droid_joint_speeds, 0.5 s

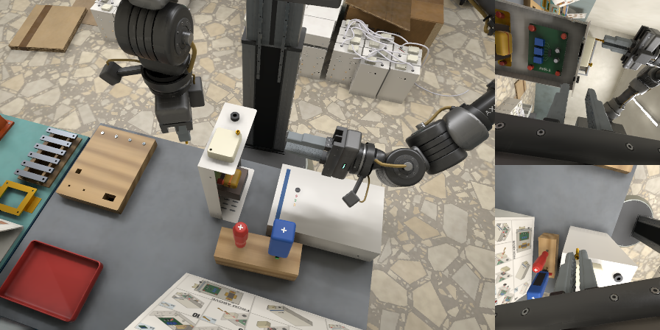R joints 115 6 -114 90 -69 25 62, 538 -65 327, 0 0 -100, -93 -37 0, 7. L joints 69 52 -108 100 13 46 -27, 472 129 260, -6 -100 0, 0 0 100, 26. Torso joints 881. Base. Camera 849 121 794, -50 -11 -86, -22 98 0

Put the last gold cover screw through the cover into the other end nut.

[-0.04, -0.18, 0.02, -0.12, 0.02, 0.01, 0.07, 1.00, 0.00, 0.00, 0.00, 0.00, 0.00, 0.00, 0.00, 0.76, 0.001, 0.000, 0.000, 0.000]
